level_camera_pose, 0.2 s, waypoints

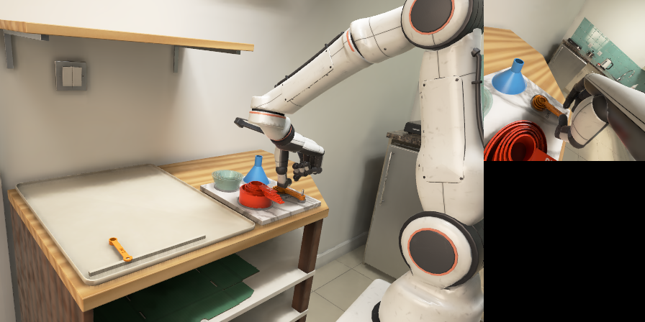R 185 375 1021, 13 98 14, 68 -19 70, 6, tips 25 47 154, 26 87 157, 9 61 105, -14 57 94, -30 55 84. Base. Camera 1328, 3 30 95, 100 -9 0
R546594505513598514568481570006t500500500i500500500m500500500r500500500l500500500 B500500500

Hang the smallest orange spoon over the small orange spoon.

R546594505513598513568481570006l501500499
